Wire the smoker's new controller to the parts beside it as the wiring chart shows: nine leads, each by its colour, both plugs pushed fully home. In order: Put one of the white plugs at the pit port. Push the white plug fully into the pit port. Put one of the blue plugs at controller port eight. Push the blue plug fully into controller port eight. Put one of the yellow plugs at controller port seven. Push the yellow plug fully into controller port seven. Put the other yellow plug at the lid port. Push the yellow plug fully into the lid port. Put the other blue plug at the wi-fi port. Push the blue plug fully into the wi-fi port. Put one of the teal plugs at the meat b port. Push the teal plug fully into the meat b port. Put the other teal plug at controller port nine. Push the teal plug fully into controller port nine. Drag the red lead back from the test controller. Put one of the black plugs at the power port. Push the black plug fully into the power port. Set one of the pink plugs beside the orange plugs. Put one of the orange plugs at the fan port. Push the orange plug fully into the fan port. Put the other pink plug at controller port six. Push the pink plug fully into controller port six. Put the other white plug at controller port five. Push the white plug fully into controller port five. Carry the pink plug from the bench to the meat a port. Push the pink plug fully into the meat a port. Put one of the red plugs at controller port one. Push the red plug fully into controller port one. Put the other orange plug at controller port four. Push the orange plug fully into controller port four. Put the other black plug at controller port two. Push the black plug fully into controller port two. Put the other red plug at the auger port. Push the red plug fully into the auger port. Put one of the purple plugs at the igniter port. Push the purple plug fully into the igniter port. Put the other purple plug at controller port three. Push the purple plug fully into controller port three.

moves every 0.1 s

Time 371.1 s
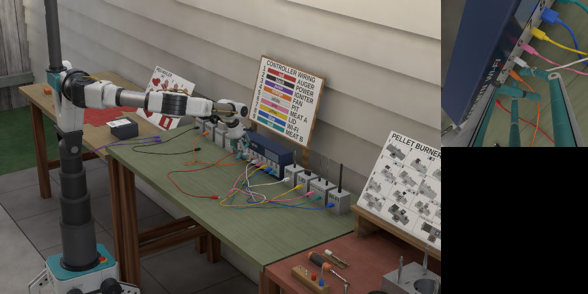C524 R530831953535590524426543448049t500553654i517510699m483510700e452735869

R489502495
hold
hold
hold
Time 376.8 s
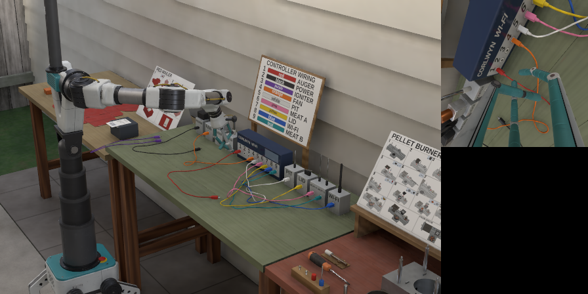C524 R508822961535590525426543448046t500553654i515509700m484509699e451728866

R440499541
R439500541
R439500541
R439500542500499500500
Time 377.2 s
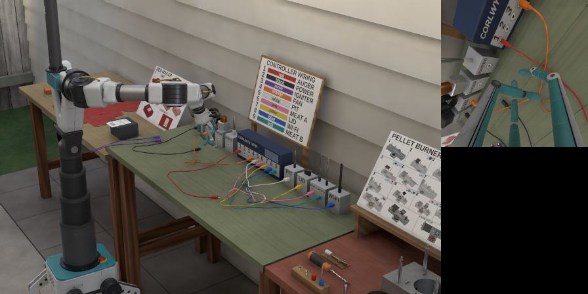C524 R490822974535590525427543447046t500553654i515509700m484509699e453725874

R440499542500498500500e507495536
R441498541e506493539
R444498539
R455502535499499500500
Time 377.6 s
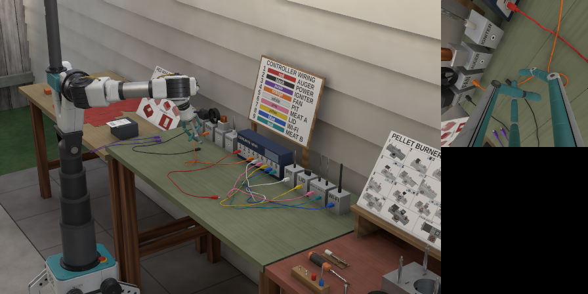C524 R472822987534590526428543446046t500553654i515509700m484509699e455723886

R469509531
R484514522
R495515514
R500510507
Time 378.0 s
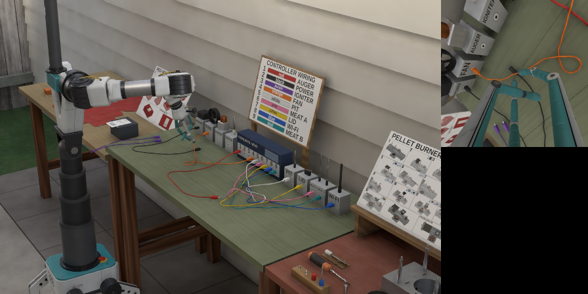C524 R465826995534591525428542445046t500553654i515509700m484509699e456725896

hold
hold
hold
hold
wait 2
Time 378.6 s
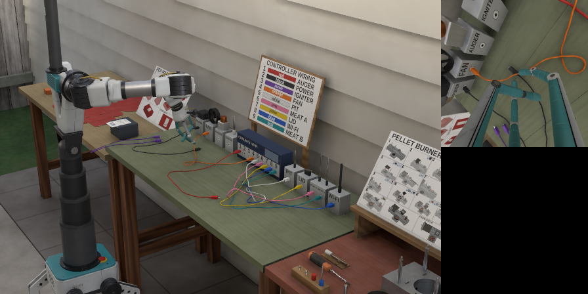C524 R465827996534591525428542445046t500553654i515509700m484509699e456726897

R504502507500502500500
R510505513500503500500
R515509520500505500500
R517512522501506500500
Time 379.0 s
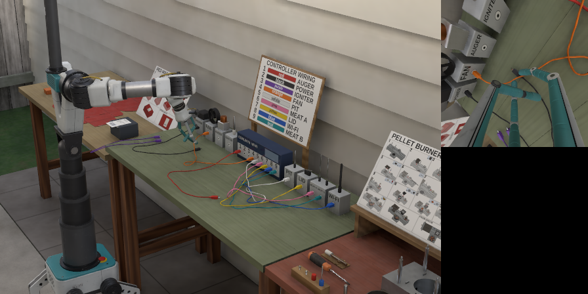C524 R469829999535591524426542448046t500553654i515509700m484509699e456727900

R515517519501506500500
R512521515e499514518
R503524507
R495523501500501500500
